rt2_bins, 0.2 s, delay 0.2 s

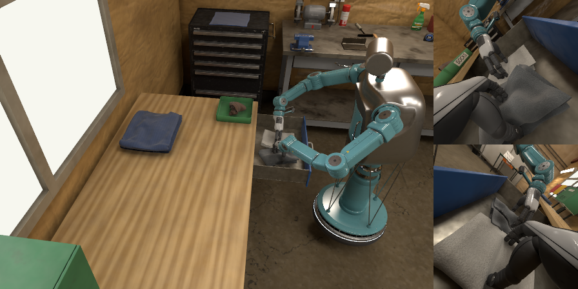R 543 -69 720, 0 5 -100, 5 100 5, 77, tips 15 1 124, 21 93 125, 4 93 125. L 536 95 717, 2 -4 -100, -37 93 -5, 69, tips 15 -6 124, 21 -90 125, 4 -90 125. Base. Camera 697 1545 1979, 11 -76 -64, -99 -14 1

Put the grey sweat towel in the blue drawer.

0 128 128 128 128 128 128 68 128 138 129 128 123 129 128 125 128 128 128 128 128 128 128 65 128 128 128 129 129 128 129 129 128 128 128 128
